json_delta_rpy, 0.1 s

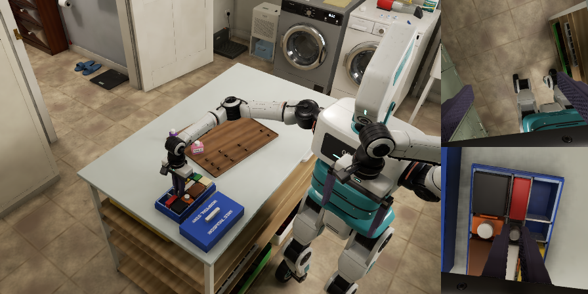R 482 -511 70, 0 1 -100, 19 -98 -1, 15. L 412 156 483, 0 0 -100, 0 -100 0, 128. Base. Camera 1081 378 1259, -51 -55 -66, -74 67 1

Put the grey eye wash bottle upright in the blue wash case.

{"right": {"grip": 0.24}}
